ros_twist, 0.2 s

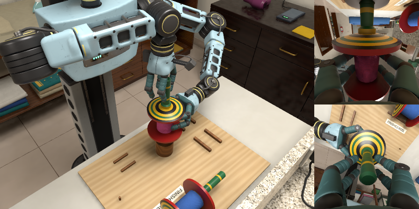R 405 -6 283, 0 0 -100, 43 -90 0, 32, tips 18 -24 131, 19 24 131, -19 24 131, -19 -24 131. L 419 8 171, 8 -100 0, 100 8 0, 47, tips 19 32 130, 19 -32 131, -19 -31 131, -19 32 131. Base. Camera 831 -404 769, -55 49 -68, 66 75 1

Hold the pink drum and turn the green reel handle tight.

right_twist: {linear: {x: 0.035, y: -0.027, z: -0.001}, angular: {x: 0.04, y: -0.02, z: 2.23}}
right_gripper: {position: 0.032}
right_thumb: {thumb_x: 0.000, thumb_y: 0.000, thumb_z: 0.000}
right_index: {index_x: 0.000, index_y: 0.000, index_z: 0.000}
right_middle: {middle_x: 0.000, middle_y: 0.000, middle_z: 0.000}
right_ring: {ring_x: 0.000, ring_y: 0.000, ring_z: 0.000}
left_twist: {linear: {x: 0.000, y: 0.000, z: 0.000}, angular: {x: 0.00, y: 0.00, z: 0.00}}
left_gripper: {position: 0.032}
left_thumb: {thumb_x: 0.000, thumb_y: 0.000, thumb_z: 0.000}
left_index: {index_x: 0.000, index_y: 0.000, index_z: 0.000}
left_middle: {middle_x: 0.000, middle_y: 0.000, middle_z: 0.000}
left_ring: {ring_x: 0.000, ring_y: 0.000, ring_z: 0.000}
cmd_vel: {linear: {x: 0.000, y: 0.000}, angular: {z: 0.00}}
